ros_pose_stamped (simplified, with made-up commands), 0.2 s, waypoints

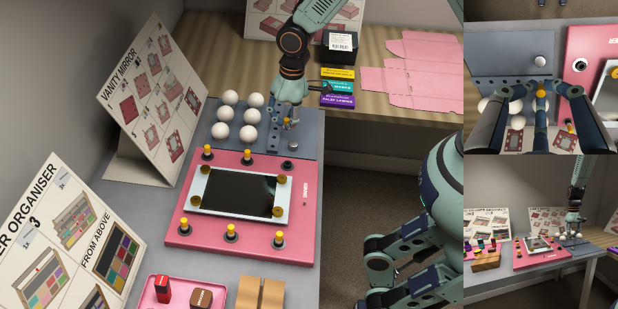R 417 -106 98, 0 -1 -100, 53 85 -1, 10, tips 0 -13 147, 12 7 146, -11 6 146. Base. Camera 407 822 841, 12 -72 -68, -99 -17 1
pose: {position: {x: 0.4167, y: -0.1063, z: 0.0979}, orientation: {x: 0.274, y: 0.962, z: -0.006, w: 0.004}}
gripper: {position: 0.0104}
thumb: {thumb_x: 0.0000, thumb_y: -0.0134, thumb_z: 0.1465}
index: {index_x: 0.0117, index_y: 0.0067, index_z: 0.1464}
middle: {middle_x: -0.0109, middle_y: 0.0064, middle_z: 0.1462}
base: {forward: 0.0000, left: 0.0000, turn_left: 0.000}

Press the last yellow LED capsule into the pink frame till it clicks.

pose: {position: {x: 0.4091, y: -0.0578, z: 0.0909}, orientation: {x: 0.278, y: 0.961, z: -0.003, w: 0.001}}
gripper: {position: 0.0000}
thumb: {thumb_x: 0.0000, thumb_y: -0.0014, thumb_z: 0.1405}
index: {index_x: -0.0023, index_y: -0.0023, index_z: 0.1374}
middle: {middle_x: 0.0021, middle_y: -0.0006, middle_z: 0.1382}
